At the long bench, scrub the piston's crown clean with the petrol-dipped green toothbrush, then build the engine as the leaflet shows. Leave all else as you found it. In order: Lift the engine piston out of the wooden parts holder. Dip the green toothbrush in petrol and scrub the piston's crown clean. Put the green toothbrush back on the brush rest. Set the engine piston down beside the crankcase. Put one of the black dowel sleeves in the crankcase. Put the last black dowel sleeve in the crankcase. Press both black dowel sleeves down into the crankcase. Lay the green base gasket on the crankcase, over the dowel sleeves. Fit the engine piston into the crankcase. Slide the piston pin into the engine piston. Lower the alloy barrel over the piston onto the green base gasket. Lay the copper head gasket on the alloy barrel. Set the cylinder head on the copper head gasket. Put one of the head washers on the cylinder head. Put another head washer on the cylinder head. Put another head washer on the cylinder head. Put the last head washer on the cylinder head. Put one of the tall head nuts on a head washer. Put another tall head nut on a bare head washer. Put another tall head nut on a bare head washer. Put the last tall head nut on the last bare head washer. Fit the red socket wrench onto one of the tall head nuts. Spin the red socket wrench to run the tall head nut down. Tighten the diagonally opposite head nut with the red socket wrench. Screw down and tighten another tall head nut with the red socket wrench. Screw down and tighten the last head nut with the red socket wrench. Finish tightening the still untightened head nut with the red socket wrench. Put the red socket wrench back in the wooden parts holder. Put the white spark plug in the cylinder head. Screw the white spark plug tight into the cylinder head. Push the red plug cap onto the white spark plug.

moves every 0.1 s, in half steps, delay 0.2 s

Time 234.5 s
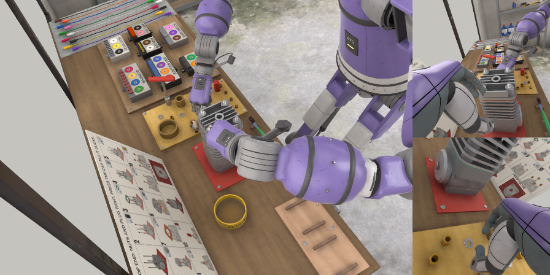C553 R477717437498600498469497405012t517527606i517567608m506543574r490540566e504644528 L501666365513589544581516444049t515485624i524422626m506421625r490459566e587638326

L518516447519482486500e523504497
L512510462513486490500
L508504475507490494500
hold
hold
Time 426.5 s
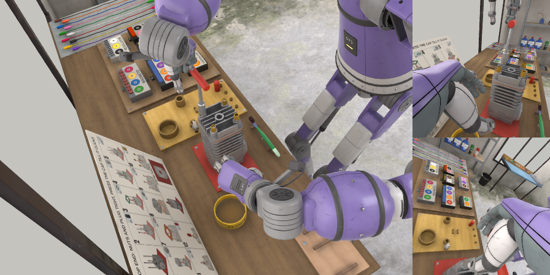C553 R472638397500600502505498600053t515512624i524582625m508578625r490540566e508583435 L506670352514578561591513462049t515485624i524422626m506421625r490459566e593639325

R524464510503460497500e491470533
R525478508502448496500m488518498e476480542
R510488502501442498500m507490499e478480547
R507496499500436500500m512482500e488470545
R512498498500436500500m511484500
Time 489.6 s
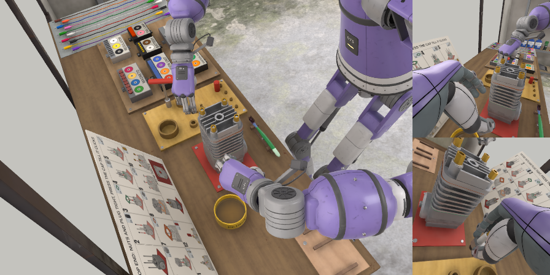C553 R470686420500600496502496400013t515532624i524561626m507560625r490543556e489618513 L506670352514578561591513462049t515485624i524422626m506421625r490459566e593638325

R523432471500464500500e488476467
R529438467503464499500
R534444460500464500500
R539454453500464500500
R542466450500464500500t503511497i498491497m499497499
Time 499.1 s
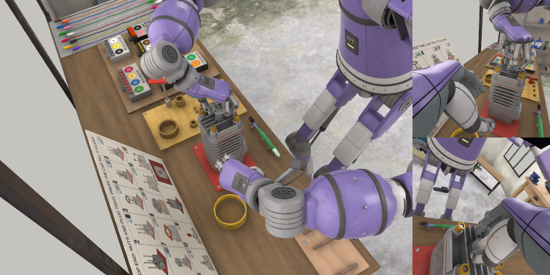C553 R492668395505600500600495494027t515525624i524568626m507568626r490540566e486616462 L506670352514578560591514462049t515485624i524422626m506421625r490459566e593638325

R500500500500498500500t500504501i499494500m500494500
R500500500500496500500
R500500500500496500500t499504500i500494500m500494500
R500500500500496500500t500500499i500494500m500494500
R500500500500496500500i500494499m500499499
Ri500494500
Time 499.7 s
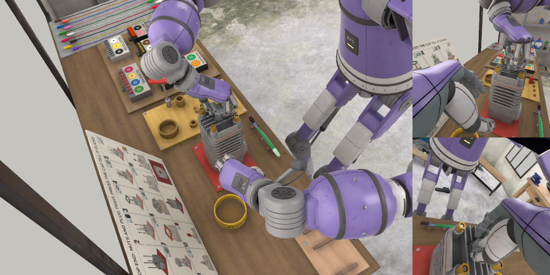C553 R492668395505600500600495497019t515527625i523561626m507562626r490540566e486616461 L506670352514578561591513462049t515485624i524422626m506421625r490459566e593638325

R498500499500516500500t500504499i500498499m499496498
R498500499500538500500t501513497i499495498m499491497r500500498e488494538
R498502499500566500500t501520495i498492496m499488496r500500497
R498500499500590500500t502521494i498490496m500488496e483490595
R497500501500602500500t502522493i498489496m499488495r500500497
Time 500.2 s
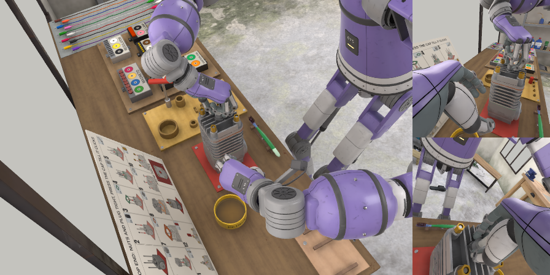C553 R492668395504600499598496479016t515528624i524558625m506561625r490540565e484616468 L506670352514578561591514462049t515485624i524422626m506421625r490459566e593638325

R497500501500606500500t502523492i498488495m499487494r500500497e494472597
R497500501498596499500t503522492i497488495
R497500501497584501500m500486494r500500497e505440550
R496500500499574502500
R496500500500570500500
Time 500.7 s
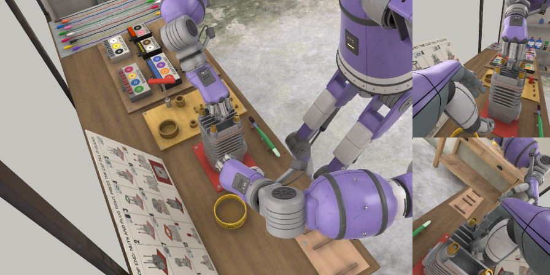C553 R492668395502600497545496411014t515530624i524558625m506561626r490540561e483607490 L506670352514578561591514462049t515485624i524422626m506421625r490459566e593638325

R497500503498562499500i497486495r500501498e508454506
R498502504500558500500e502492505
R498502504500564500500e494536508
R497502503500580500500t502521493r500501499e491562496
R497502503500594500500
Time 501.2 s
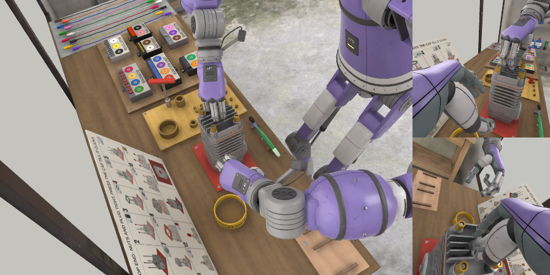C553 R492668394500600496487496401014t515531624i524559626m506561626r490541557e484600492 L506670352514578561591514462049t515485624i524422626m506421625r490459566e593638325

R497500503502602501500
R497502503501608503500r500501499
R496502505501608503500e508500397
R498500506502608501500e516494392
R498502506502608501500e525486393
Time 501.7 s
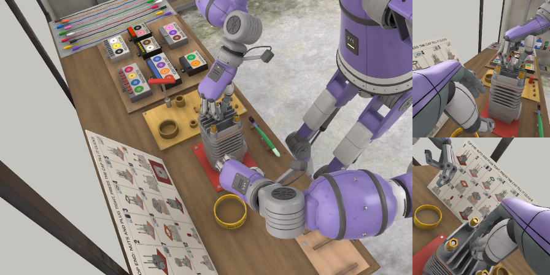C553 R492668394497600497414496449014t515530624i524559626m506560626r490543556e484607474 L506670352514578561591513462049t515485624i524422626m506421625r490459566e593638325

R500502506502608501500e534470397
R501502507504608502500e542454403
R501502507504608502500m499489494e547456413
R501500507502608501500e546466426
R502500505502602501500
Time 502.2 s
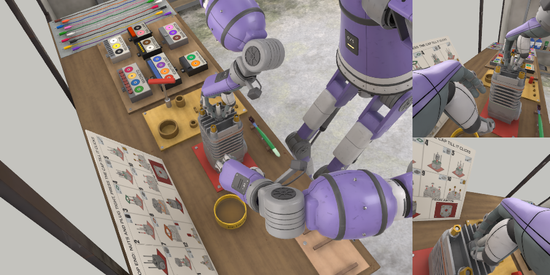C553 R491668394496600501410496543014t517529624i524558626m506559626r490543556e493599448 L506670352514578561591513462049t515485624i524422626m506421625r490459566e593638325

R503500503502580501500e510544470
R503500503503554499500
R502500505501530498500
R503500503t500523492m500491496
hold
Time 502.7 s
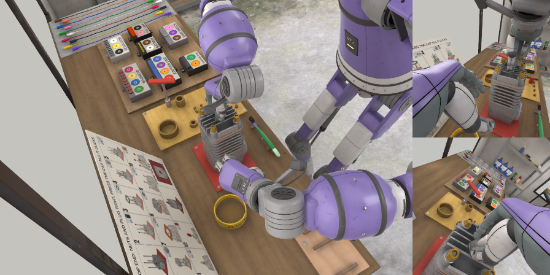C553 R491668395498600504461496592014t517529624i523558626m506558625r490543556e497604440 L506670352514578561591513462049t515485624i524422626m506421625r490459566e593638325

hold
R503500503502498501500t499517495i498490496m500493497
R503500503502496501500t500505499i500497499m500498499
R503500503502494501500t500499500i500501500m500501500
R503500503501492498500t500499500i500501500m500501500
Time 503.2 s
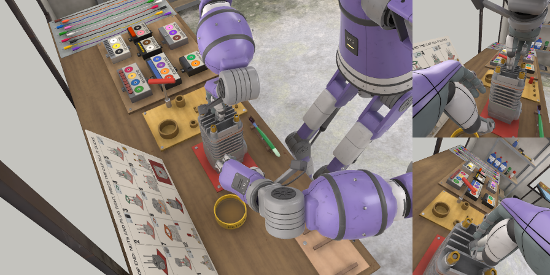C553 R491668395498600504462496592015t517528624i524558626m506559625r490543556e497604440 L506670352514578561591513462049t515485624i524422626m506421625r490459566e593638325

R502500501501478498500t499499500i499502500m500502500e500480504
R500500500500458500500t500499500i500503500m500503500
R500500500500432500500t499496500i500508500m500508500r500499502
R500500500500410500500r500499505
R500500500500400500500t499499500r500499505
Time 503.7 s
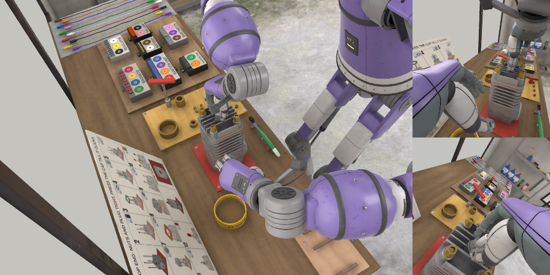C553 R491668395497600503435496576022t517525625i524563626m506563625r490543556e495600443 L506670352514578561591514462049t515485624i524422626m506421625r490459566e593638325

R500500500500398500500t499502500r500499505e477470560
R500498500500400500500r500499505
R500498500500398500500t499502500r500499504e475476581
R499502502500398500500r500499503e479480589
R500500500498400499500
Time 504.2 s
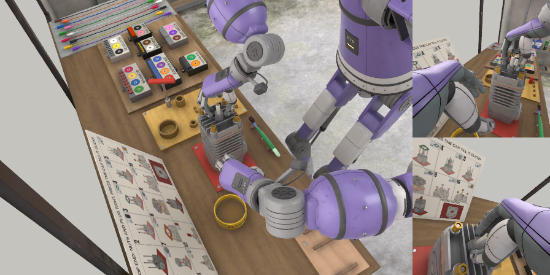C553 R491668395495600500401495491027t516525625i524568626m506568625r490541564e489592460 L506670352514578561591514462049t515485624i524422626m506421625r490459566e593638325

R500498500498400499500
R499506502501400498500e489500590
R498500499501402498500
R500500500501406498500e504482549
R498494499498426499500
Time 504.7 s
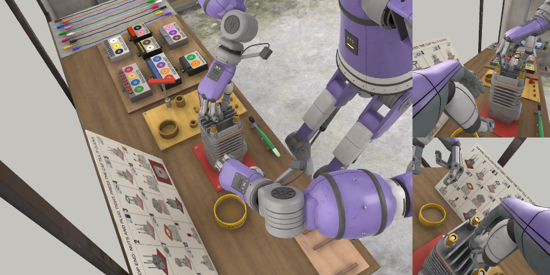C553 R492669395498600497449497414027t515526625i524568626m506568625r490540566e486591484 L506671352514578561591513462049t515485624i524422626m506421625r490459566e593639325

R496500498498446499500
R496504498499458497500
R495496496498460499500e498506504
R497498497499456502500e483558521
R500502500502446501500e473604530
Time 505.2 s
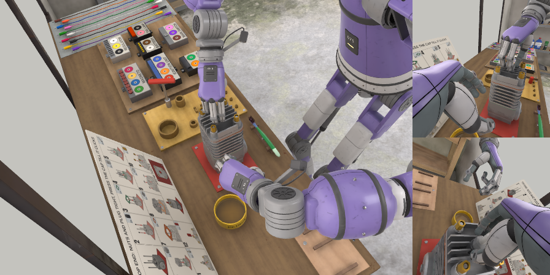C553 R492668394500600495500495400027t515526625i524568626m506568625r490540566e488585486 L506670352514578561591514462049t515485624i524422626m506421625r490459566e593638325

R499498502500438500500e478614517
R499500502498430499500e486608496
R499504502500416500500
R500500500500404500500
R501498498500398500500
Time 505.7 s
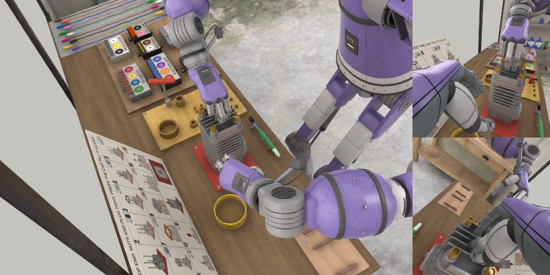C553 R492668395503600497558496418027t515526625i524568626m506568625r490540566e483612487 L506670352514578560591513462049t515485624i524422626m506421625r490459566e593638325

R501500498500402500500e511512401
R503500499500418500500
R500498500501446503500
R500500500501470503500
hold
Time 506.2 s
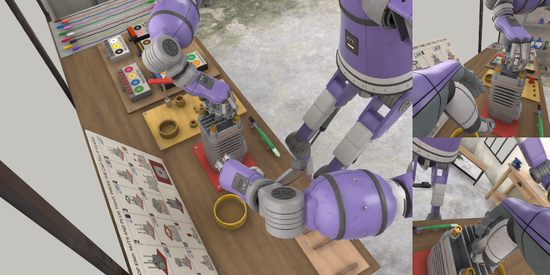C553 R492668395506600499598494482027t515526625i524568626m506568625r490540566e485617466 L506670352514578560591513462049t515485624i524422626m506421625r490459566e593638325

hold
hold
Rt500503500i500496500m500497500
Rt500506500i500494500m500495500
R500500500499498502500i500494500m500495500
Rt500500499i500493500m500495500
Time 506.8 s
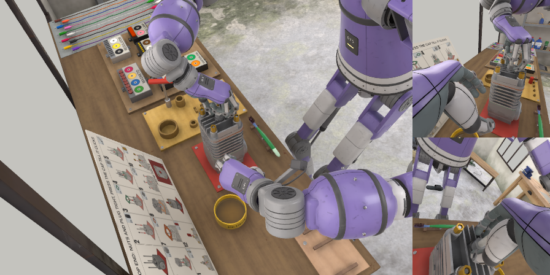C553 R492668395505600499599495486024t515527625i524566626m506566625r490540566e485617464 L506670352514578561591514462049t515485624i524422626m506421625r490459566e593638325

R500500500500498500500i500493500m500495500
R500500500501502498500i500493500m500499500
R500500500500520500500t500506499i499497499m500498499
R497500501500542500500t501516496i499494497m500495497r500500498
R497502501500568500500t502523494i498491496m500491496r500500497e485492572
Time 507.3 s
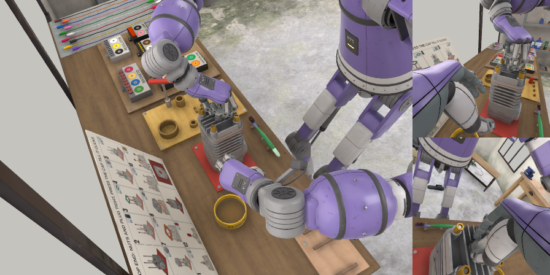C553 R492668395505600499599495485018t515526624i524558627m506561626r490540566e485617465 L506670352514578561591514462049t515485624i524422626m506421625r490459566e593638325

R500500500500590500500t503517495i498491496m500492496
R500500500500602500500t504518495i497490496m499491496r500500497e493476596
R500500500500600500500t505520493i497488495m499490495r500500497
R500500500498590499500t505522492i497487495m499489495e503446560
R497500501498576499500r500500497
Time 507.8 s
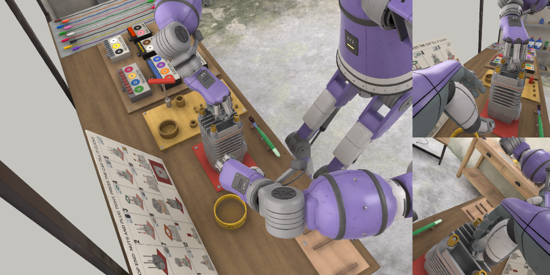C553 R492668395502600497563496422014t514530624i524559626m506561625r490540562e483612487 L506670352514578561591514462049t515485624i524422626m506421625r490459566e593638325

R497500501500568500500i498486495
R499500502500564500500r500501497
R499500502500560500500e504478506
R502500501500560500500e497522507
R500502500500572500500t503521493i496485494r500501499e493552497
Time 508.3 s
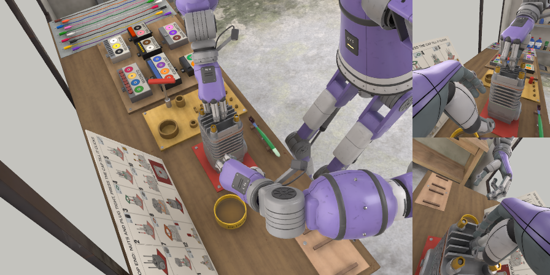C553 R492668395500600496501496400013t515531623i525560626m505560625r490541558e484599492 L506670352514578561591514462049t515485624i524422626m506421625r490459566e593638325

R499500502500590500500
R497500501500600500500
R497500501502604501500t503520493r500501499
R497500501502606501500e505506400
R497500501499604502500
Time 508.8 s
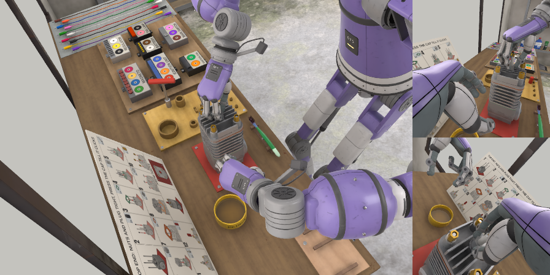C553 R492668394498600497431496428013t515531624i524560626m505560624r490542556e483608482 L506670352514578561591513462049t515485624i524422626m506421625r490459566e593638325

R499500502501606503500m500492497e519502395
R498500504502604501500e529472397
R498500504502602501500e537452405
R498500504502604501500e542450414
R498500504502602501500e547454424
